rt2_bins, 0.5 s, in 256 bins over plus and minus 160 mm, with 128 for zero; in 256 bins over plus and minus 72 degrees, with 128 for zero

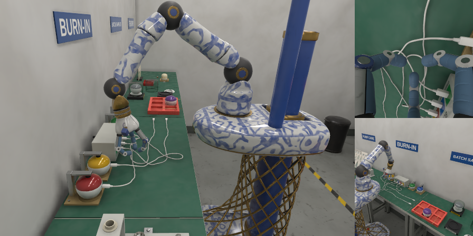R 457 148 70, -27 8 -96, 88 -38 -28, 28, tips 0 -22 132, 20 11 133, -19 11 133. Base. Camera 349 953 535, -5 -93 -37, -100 4 4

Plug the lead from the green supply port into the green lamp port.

0 109 38 125 124 123 99 204 128 128 128 128 128 128 128 128 128 128 128 128
